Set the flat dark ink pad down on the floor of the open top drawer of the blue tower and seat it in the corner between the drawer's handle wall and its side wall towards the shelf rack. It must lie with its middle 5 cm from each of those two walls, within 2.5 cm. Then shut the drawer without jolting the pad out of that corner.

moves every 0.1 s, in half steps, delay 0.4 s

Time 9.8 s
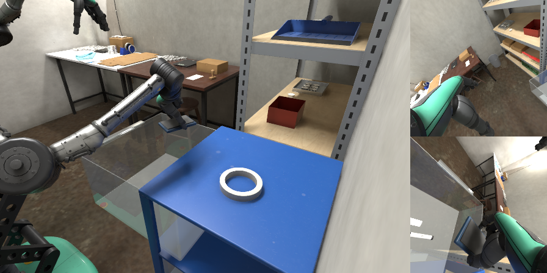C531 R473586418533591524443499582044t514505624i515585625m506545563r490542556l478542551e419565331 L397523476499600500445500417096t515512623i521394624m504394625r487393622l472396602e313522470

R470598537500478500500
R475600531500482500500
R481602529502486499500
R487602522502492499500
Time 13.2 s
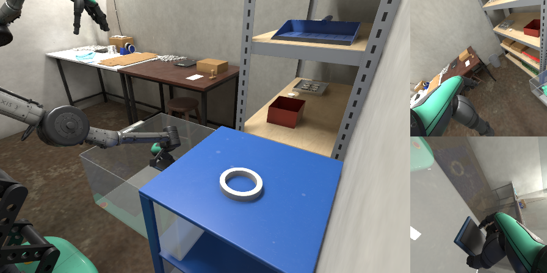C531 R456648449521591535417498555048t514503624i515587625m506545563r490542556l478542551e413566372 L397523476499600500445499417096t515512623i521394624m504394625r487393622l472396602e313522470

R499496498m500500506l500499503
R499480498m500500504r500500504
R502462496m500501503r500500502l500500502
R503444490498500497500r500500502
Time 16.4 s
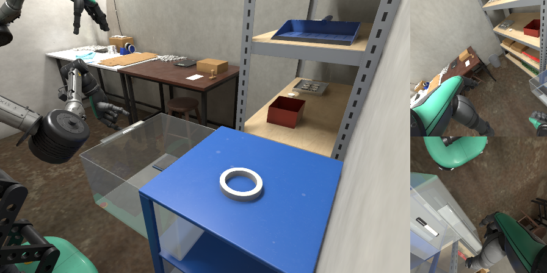C531 R422597441585552494453582532054t515500624i515594625m506544574r490541566l479540559e416567362 L397523476499600500445500417096t515512623i521394624m504394625r487393622l472396602e313522470

R524498482
R521498484
R519498488
R519498488e504500485
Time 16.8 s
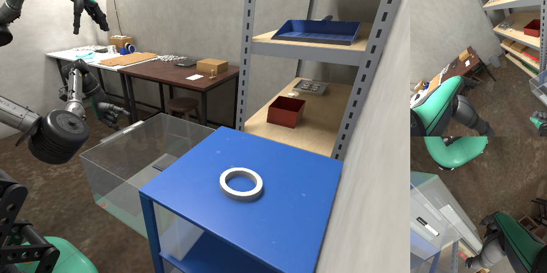C531 R423597440585552494452582532054t515500624i515594625m506544574r490541566l479540559e417567361 L397523476499600500445500417096t515512623i521394624m504394625r487393622l472396602e313522470

R524500485
R533500478
R543500471i501497501
R554500465
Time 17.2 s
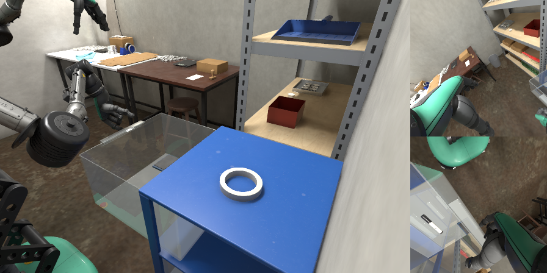C531 R428596437585552494452582532054t515500624i515594625m506544574r490541566l479540559e419566356 L397523476499600500445500417096t515512623i521394624m504394625r487393622l472396602e313522470

R562500459i501496501
R569500456i502496501
R576502451i502496501
R579500449i502495501
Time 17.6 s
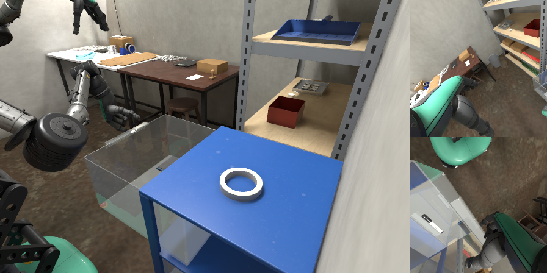C531 R434596432585552495452582532055t515500624i514596625m506544574r490541566l479540559e421565351 L397523476500600500445500417096t515512623i521394624m504394625r487393622l472396602e313522470

R579500449
R579500449
R581500448i500496501
R579500449
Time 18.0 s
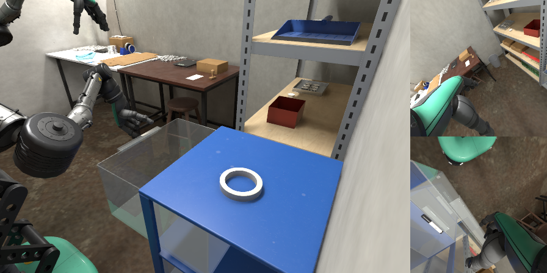C531 R448596423585552494452582532055t515500624i515595625m506544574r490541566l479540559e425559340 L397523476500600500445500417096t515512623i521394624m504394625r487393622l472396602e313522470

R575500450
R573500453
R566500458
R557500463i500496500e502480479
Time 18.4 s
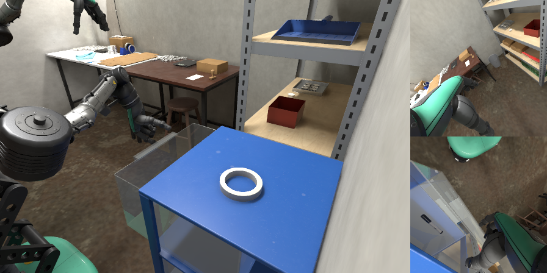C531 R464597413585552494452582532054t515500624i516594626m506544574r490541566l479540559e428552329 L397523476500600500445500417096t515512623i521394624m504394625r487393622l472396602e313522470

R547500470
R539500476
R531498482
R524498485
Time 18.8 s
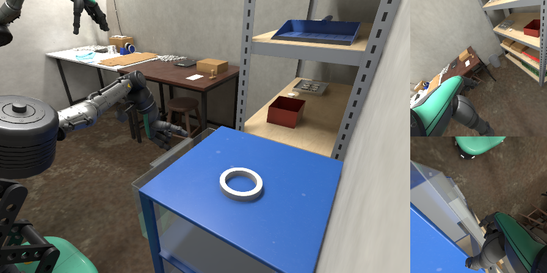C531 R478597404585552494452582532054t515500624i515594626m506544574r490541566l479540559e430544322 L397523476500600500445500417096t515512623i521394624m504394625r487393622l472396602e313522470

R519500486
R516500488
hold
R509500496i501496501
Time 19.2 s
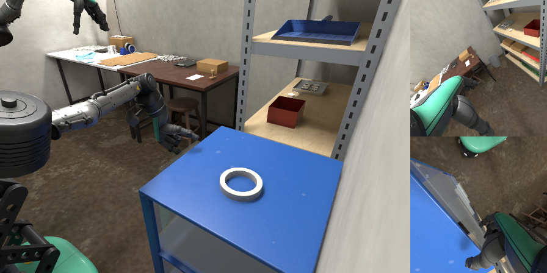C531 R485597399585552494452582532054t515500624i515593625m506544574r490541566l479540559e430541319 L397523476500600500445500417096t515512623i521394624m504394625r487393622l472396602e313523470

R508500497
hold
R503500498i502494501
R487498510
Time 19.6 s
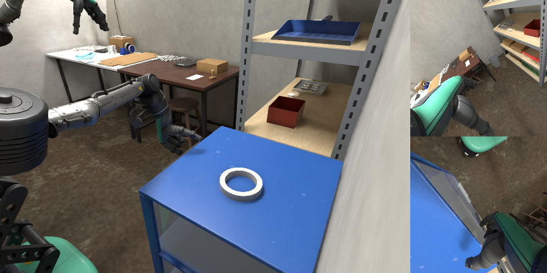C531 R487596398585553495452581532055t515500624i514595625m506544574r490541566l479540559e430540318 L396523476500600500445500417096t515512623i521394624m504394625r487393622l472396602e313523470

R468492521i502493501
R452478533i501496501
R441468539i499502500
R440458540i499504499
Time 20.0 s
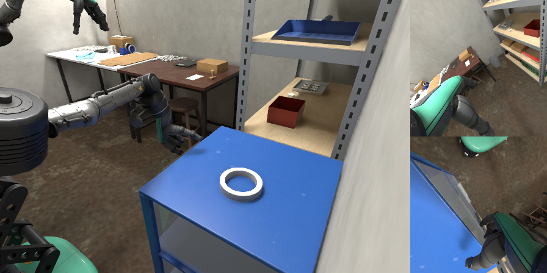C531 R486596398585553495452581532055t515500624i514595625m506544574r490541566l479540559e430539318 L397523476500600500445500417096t515512623i521394624m504394625r487393622l472396602e313523470

R445456536
R456462528i500502500
R468474521
R484484512
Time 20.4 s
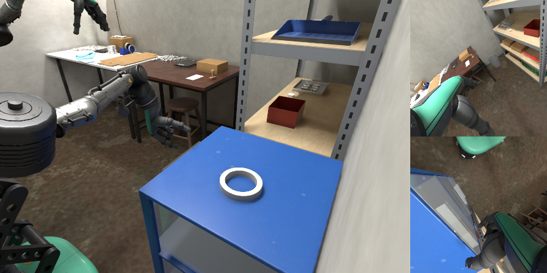C531 R476591404585552494452582532053t515500624i515591626m506544574r490541566l479540559e430542321 L397523476499600500445500417096t515512623i521394624m504394625r487393622l472396602e314523470

R494494505
hold
hold
hold
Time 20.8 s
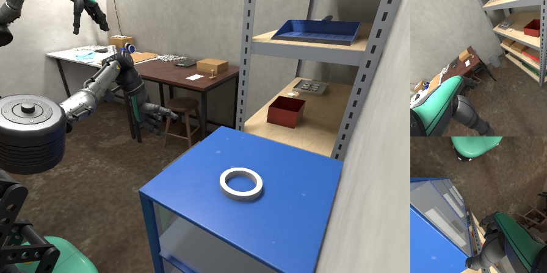C531 R468584410585552494452582532054t515500624i515594626m506544574r490541566l479540559e431545326 L397523476499600500445500417096t515512623i521394624m504394625r487393622l472396602e313523470

hold
hold
hold
hold
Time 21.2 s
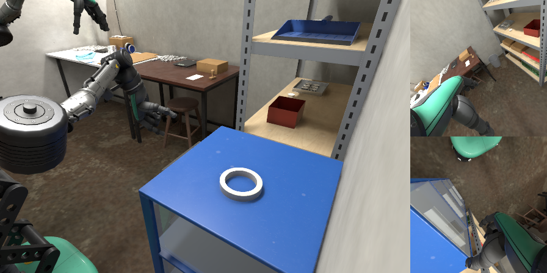C531 R468584410585552494452582532054t515500624i515594626m506544574r490541566l479540559e431546327 L397523476499600500445500417096t515512623i521394624m504394625r487393622l472396602e313523470

hold
hold
hold
hold
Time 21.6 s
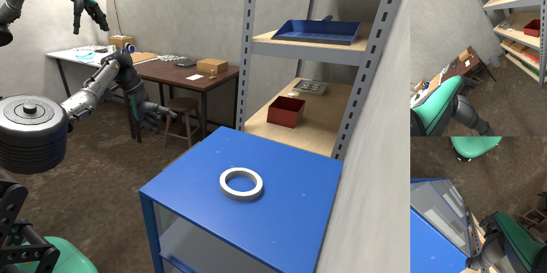C531 R468584410585552494452582532054t515500624i515594626m506544574r490541566l479540559e431546327 L397523476499600500445500417096t515512623i521394624m504394625r487393622l472396602e313523470

done
